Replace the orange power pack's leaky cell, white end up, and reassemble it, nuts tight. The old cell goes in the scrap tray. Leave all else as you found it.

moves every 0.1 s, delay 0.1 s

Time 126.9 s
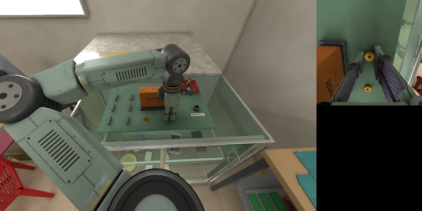C547 R507599331500600500514500401018e426546293 E497547

R500468500500460500500e505487496
R500466500499452500500e506485496
R500463500499447500500e506486498
R500465501500445500500e506488499
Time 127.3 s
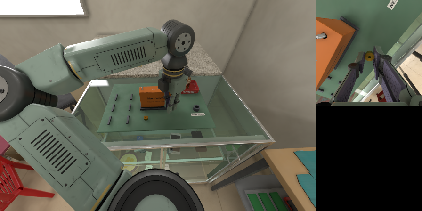C547 R507584331500600500568500426018e427540291 E497547

R500468503500445500500e507486498
R501474507500446500500e508490502
R501480511500445500500e508494506
R501488514500445500500e508497508
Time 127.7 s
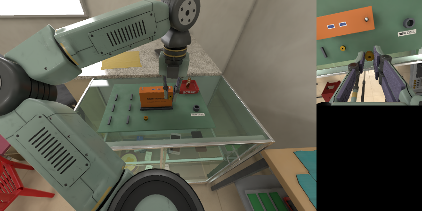C547 R508572333500600500600500498018e430535291 E497547

R501492516500445500500e508497508
R501496518500446500500e508497508
R501498520500446500500e509497509
R501500521500446500500e509501511
